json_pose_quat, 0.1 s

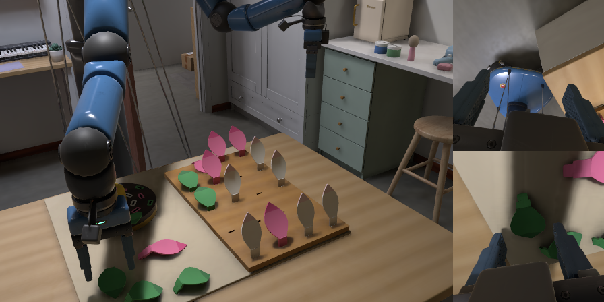R 248 -759 59, 1 0 -100, 85 53 1, 62. L 571 22 190, 0 0 -100, 0 -100 0, 94. Base. Camera 581 -1303 581, -18 87 -45, 98 19 -3
{"right": {"position": [0.248, -0.759, 0.059], "rotation": [0.004, 0.485, 0.874, 0.001], "gripper": 0.062}, "left": {"position": [0.571, 0.022, 0.190], "rotation": [0.001, -1.000, 0.000, -0.001], "gripper": 0.094}, "base": [0.000, 0.000, 0.000]}

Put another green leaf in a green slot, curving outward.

{"right": {"position": [0.249, -0.759, 0.057], "rotation": [0.002, 0.487, 0.873, 0.000]}, "left": {"position": [0.571, 0.022, 0.191]}}
